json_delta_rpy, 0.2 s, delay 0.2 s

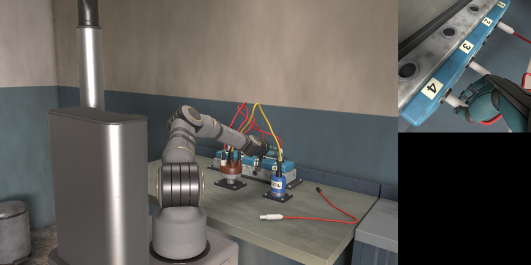R 738 78 119, 77 -57 -28, 59 81 -1, 7, tips 13 28 104, 18 48 106, 1 48 105. Base. Camera -478 -504 463, 75 63 -19, 64 -77 1

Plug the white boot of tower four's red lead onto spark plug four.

{"arm": {"position": {"x": 0.1, "y": 0.1, "z": -0.7}, "grip": 0.13, "thumb": {"thumb_x": 1.0, "thumb_y": -1.2, "thumb_z": 0.0}, "index": {"index_x": 1.1, "index_y": 2.6, "index_z": 0.3}, "middle": {"middle_x": 0.2, "middle_y": 2.1, "middle_z": 0.1}}}
